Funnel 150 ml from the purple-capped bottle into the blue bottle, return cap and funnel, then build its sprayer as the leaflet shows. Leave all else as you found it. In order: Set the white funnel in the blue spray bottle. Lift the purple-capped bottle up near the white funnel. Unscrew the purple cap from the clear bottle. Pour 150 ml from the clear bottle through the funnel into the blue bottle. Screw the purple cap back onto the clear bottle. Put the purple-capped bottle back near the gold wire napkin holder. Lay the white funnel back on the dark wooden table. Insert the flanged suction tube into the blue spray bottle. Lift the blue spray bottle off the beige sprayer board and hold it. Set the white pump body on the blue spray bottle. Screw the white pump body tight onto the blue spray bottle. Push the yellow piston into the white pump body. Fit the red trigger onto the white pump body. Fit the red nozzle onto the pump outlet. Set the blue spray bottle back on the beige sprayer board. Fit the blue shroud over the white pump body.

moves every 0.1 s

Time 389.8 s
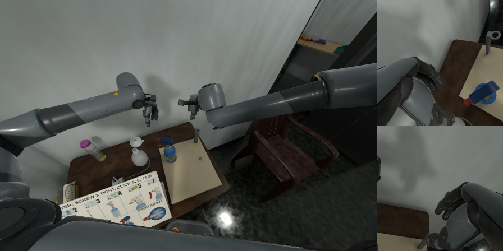C549 R503604358481598508497491600036t517520624i526573625m506573625r485573621e590527294 L452619357496594467483467407050t517487623i527420625m506420624r487460567e387562284 E506549

L500501500
hold
hold
hold
hold
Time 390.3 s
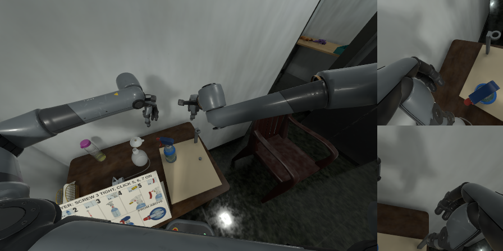C549 R503604358481598508497491600036t517520624i526573625m506573625r485573621e590527294 L452619357496594467484467407050t517487623i527420625m506420624r487460567e387563284 E506549

hold
hold
hold
hold
hold
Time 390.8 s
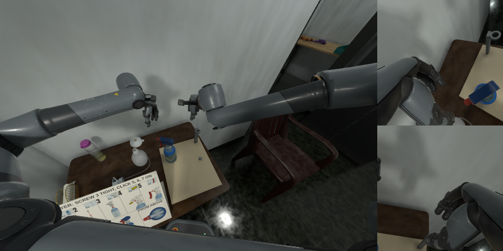C549 R503604358481598508497491600036t517520624i526573625m506573625r485573621e590527294 L452619357496594467484467407050t517487623i527420625m506420624r487460567e387563284 E506549

hold
hold
hold
hold
hold
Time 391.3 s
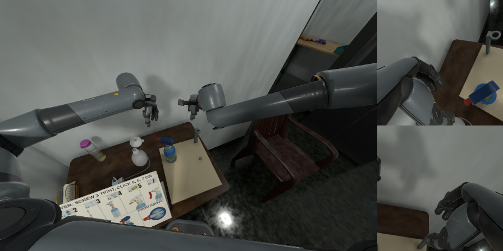C549 R503604358481598508497491600036t517520624i526573625m506573625r485573621e590527294 L452619357496594467484467407050t517487623i527420625m506420624r487460567e387563284 E506549

done
